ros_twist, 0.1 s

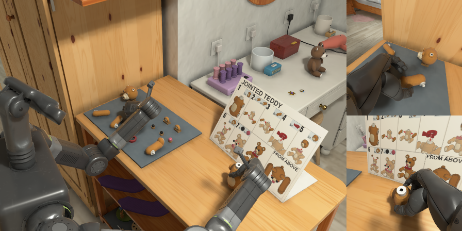R 691 -88 80, -12 66 -74, 98 18 0, 34, tips 16 10 125, 16 75 125, 6 44 73, -10 40 65, -22 39 58. L 552 463 60, 48 52 -70, 74 -68 0, 49, tips 15 -15 124, 24 -79 125, 6 -79 125, -10 -40 66, -21 -39 60. Base. Camera 27 -764 1028, 40 69 -61, 86 -51 -1

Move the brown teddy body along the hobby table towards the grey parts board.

right_twist: {linear: {x: 0.000, y: 0.000, z: 0.000}, angular: {x: 0.00, y: 0.00, z: 0.00}}
right_gripper: {position: 0.016}
right_thumb: {thumb_x: 0.007, thumb_y: 0.034, thumb_z: -0.019}
right_index: {index_x: 0.014, index_y: -0.032, index_z: -0.016}
right_middle: {middle_x: 0.000, middle_y: 0.001, middle_z: -0.016}
right_ring: {ring_x: 0.000, ring_y: 0.000, ring_z: -0.011}
right_little: {little_x: 0.000, little_y: 0.000, little_z: 0.000}
left_twist: {linear: {x: 0.000, y: 0.000, z: 0.000}, angular: {x: 0.00, y: 0.00, z: 0.00}}
left_gripper: {position: 0.049}
left_thumb: {thumb_x: 0.000, thumb_y: 0.000, thumb_z: 0.000}
left_index: {index_x: 0.000, index_y: 0.000, index_z: 0.000}
left_middle: {middle_x: 0.000, middle_y: 0.000, middle_z: 0.000}
left_ring: {ring_x: 0.000, ring_y: 0.000, ring_z: 0.000}
left_little: {little_x: 0.000, little_y: 0.000, little_z: 0.000}
cmd_vel: {linear: {x: 0.000, y: 0.000}, angular: {z: 0.00}}
